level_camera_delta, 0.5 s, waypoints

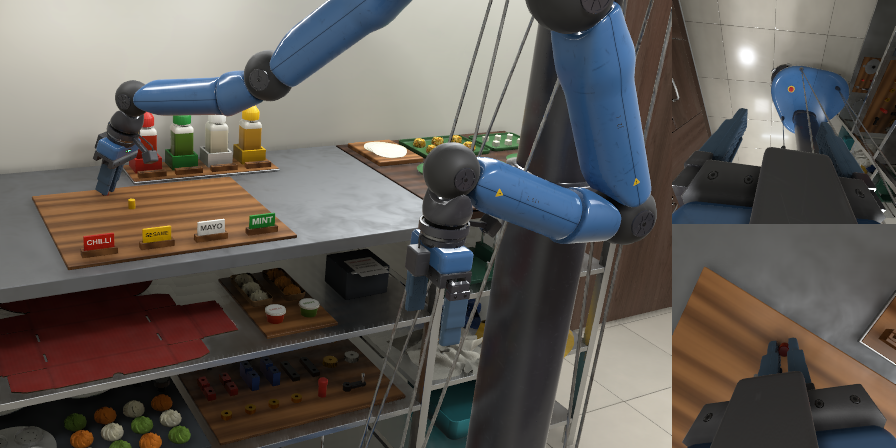R -465 645 1719, -32 94 12, 35 0 94, 14. L 177 559 1041, 0 100 0, -38 0 93, 94. Base. Camera 673, 3 38 93, 100 -7 0

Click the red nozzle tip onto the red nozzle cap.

R525335585500519500486 L500500500 B500500500
